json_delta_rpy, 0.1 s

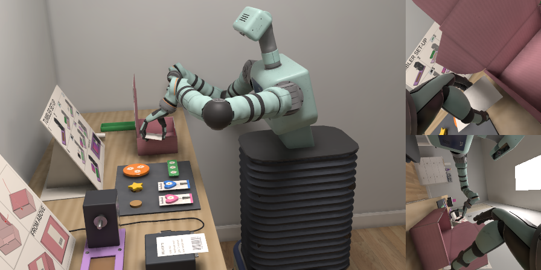R 487 -246 147, 50 62 -60, -20 76 62, 81, tips 13 -10 103, 18 89 104, 3 90 105. L 557 120 92, 0 4 -100, -100 3 0, 47, tips 13 -9 105, 18 -69 105, 3 -67 105. Base. Camera 563 1688 690, -11 -93 -36, -99 12 -3

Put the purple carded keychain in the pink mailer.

{"left": {"position": {"x": -1.4, "y": -11.7, "z": 5.5}, "rotation": {"roll": -0.1, "pitch": -0.2, "yaw": 0.6}, "grip": 0.37, "thumb": {"thumb_x": 0.0, "thumb_y": -2.1, "thumb_z": -0.1}, "index": {"index_x": -1.0, "index_y": 1.0, "index_z": 0.0}}}
